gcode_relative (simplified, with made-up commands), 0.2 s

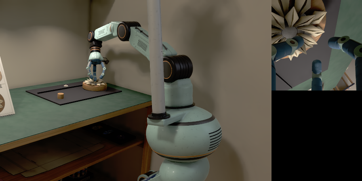R 534 -75 85, -42 31 -85, -69 50 52, 45, tips 0 -32 147, 26 15 147, -26 15 147. Base. Camera -804 1252 518, 60 -76 -25, -77 -63 9

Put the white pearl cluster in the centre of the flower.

G91 G1 X2.4 Y1.3 Z6.4 A0.0 B0.0 C0.0 S44.2
M100 (thumb) 0.0 2.0 -0.3
